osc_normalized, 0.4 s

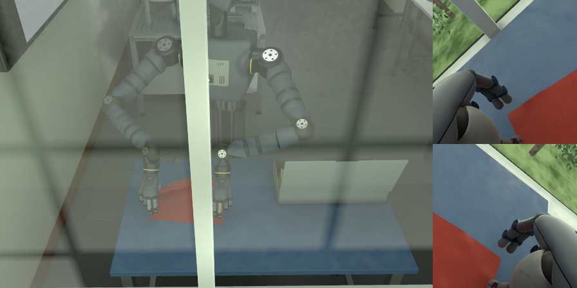R 584 -113 50, -3 -1 -100, 98 18 -3, 46, tips 15 16 124, 24 77 125, 6 77 125, -10 40 66, -22 39 60. L 536 131 51, -3 0 -100, -98 -22 3, 46, tips 15 -16 124, 24 -77 125, 6 -77 125, -10 -41 66, -21 -39 59. Base. Camera 1681 477 1272, -76 -23 -60, -28 96 -2

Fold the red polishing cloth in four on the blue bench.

[0.015, 0.007, -0.064, 0.000, 0.000, 0.000, 0.05, 0.000, 0.000, 0.000, 0.000, 0.000, 0.000, 0.000, 0.000, 0.000, 0.000, 0.000, 0.000, 0.000, 0.000, 0.000, 0.021, 0.007, -0.070, 0.000, 0.000, 0.000, 0.05, 0.000, 0.000, 0.000, 0.000, 0.000, 0.000, 0.000, 0.000, 0.000, 0.000, 0.000, 0.000, 0.000, 0.000, 0.000, 0.000, 0.000, 0.000]
